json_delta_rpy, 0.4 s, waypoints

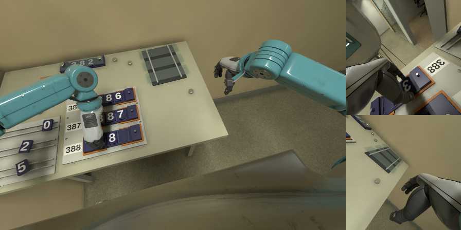R 456 -289 98, 0 0 -100, 100 0 0, 66, tips 15 6 125, 21 87 125, 4 87 125. L 378 181 33, 5 10 -99, 100 0 5, 26, tips 15 -18 124, 15 -74 126, 7 -44 71. Base. Camera 134 -16 556, 46 -12 -88, -25 -97 0

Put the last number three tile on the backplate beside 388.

{"right": {"position": {"x": -0.3, "y": -0.2, "z": -0.1}, "thumb": {"thumb_x": 0.0, "thumb_y": -0.2, "thumb_z": 0.0}, "index": {"index_x": 0.0, "index_y": 0.7, "index_z": 0.0}, "middle": {"middle_x": 0.0, "middle_y": -0.1, "middle_z": 0.0}}, "left": {"position": {"x": -3.6, "y": -4.5, "z": -2.1}, "rotation": {"roll": -2.5, "pitch": 2.2, "yaw": 0.5}, "grip": 0.23, "thumb": {"thumb_x": 0.2, "thumb_y": -2.4, "thumb_z": -0.7}, "index": {"index_x": 0.2, "index_y": 2.2, "index_z": -0.2}, "middle": {"middle_x": 0.0, "middle_y": 0.0, "middle_z": 0.3}}}
